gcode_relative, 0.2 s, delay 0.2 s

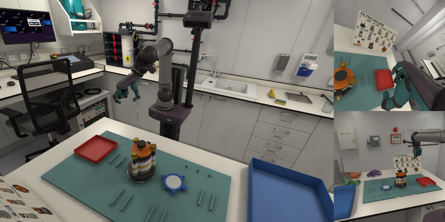R 545 33 329, 0 0 -100, 80 -60 0, 34, tips 15 14 110, 15 82 112, 6 44 75, -10 40 66, -22 39 59. Base. Camera 1087 473 661, -81 -35 -47, -43 90 6

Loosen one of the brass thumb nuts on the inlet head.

G91 G1 X12.4 Y25.3 Z-25.8 A0.0 B-0.3 C-4.2 S24.4
M100 (thumb) 0.1 2.3 0.2
M100 (index) -0.2 -2.5 -0.2
